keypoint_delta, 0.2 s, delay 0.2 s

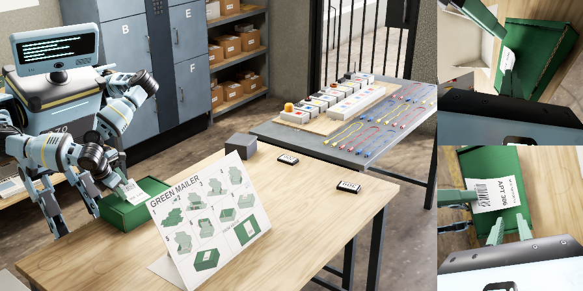R -395 894 1477, 29 91 30, 72 1 -69, 28. L -399 901 1576, 58 60 -54, -44 80 41, 0. Base. Camera 1021, -2 44 90, 100 5 0

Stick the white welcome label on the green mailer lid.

R544536545502500499502499499 L497520503501497498498505501 B500500500
